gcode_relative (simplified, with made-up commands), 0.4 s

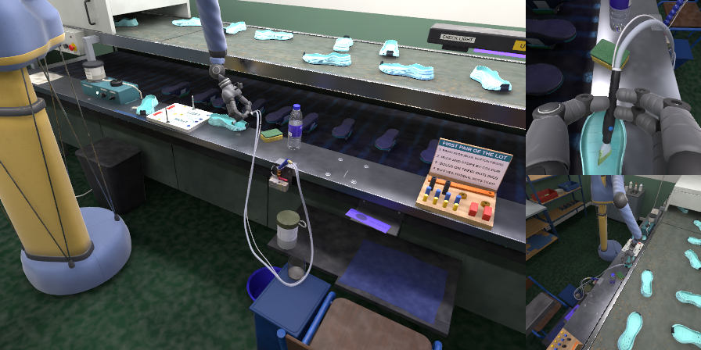R 203 -959 833, -31 -55 -78, -85 52 -2, 6, tips 0 -17 158, 15 13 159, -15 11 159. Base. Camera -1419 -1101 1562, 83 3 -55, 4 -100 1

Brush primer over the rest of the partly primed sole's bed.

G91 G1 X17.8 Y34.0 Z3.2 A0.0 B0.0 C0.0 S0.0
M100 (middle) 0.0 1.2 0.6
